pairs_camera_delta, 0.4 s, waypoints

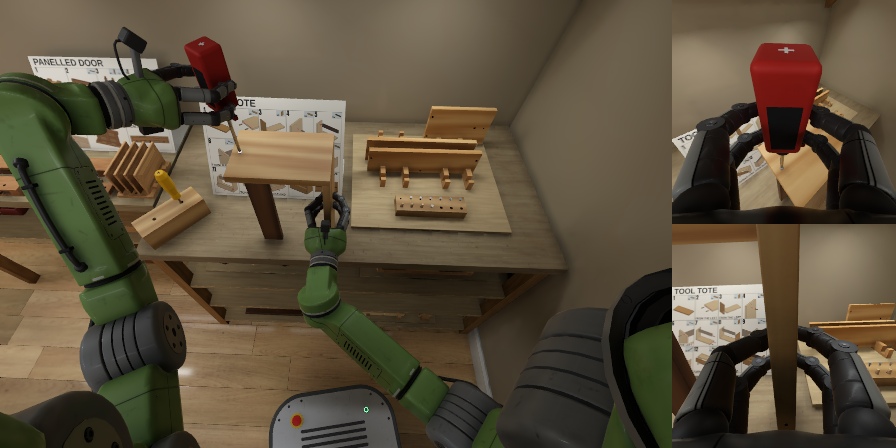R -18 -54 738, 5 -83 56, 100 4 -2, 9, tips 19 -11 145, 18 13 145, -18 14 146, -18 -11 146. L -199 -226 520, 63 -41 67, 75 56 -36, 35, tips 19 25 146, 18 -26 146, -18 -26 145, -18 25 146. Base. Camera 1563, 0 -56 -83

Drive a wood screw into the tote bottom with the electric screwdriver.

R: position x=+0 y=-1 z=+1 rotation rx=+0.0 ry=+0.0 rz=-0.1 grip=-9 thumb thumb_x=+0 thumb_y=+32 thumb_z=-21 index index_x=-1 index_y=-47 index_z=-38 middle middle_x=-1 middle_y=-49 middle_z=-39 ring ring_x=-1 ring_y=+45 ring_z=-36 | L: position x=-1 y=+6 z=+13 rotation rx=-1.2 ry=+0.3 rz=+0.6 grip=-15 thumb thumb_x=-1 thumb_y=-38 thumb_z=-20 index index_x=+0 index_y=+51 index_z=-32 middle middle_x=+0 middle_y=+50 middle_z=-30 ring ring_x=+0 ring_y=-49 ring_z=-31
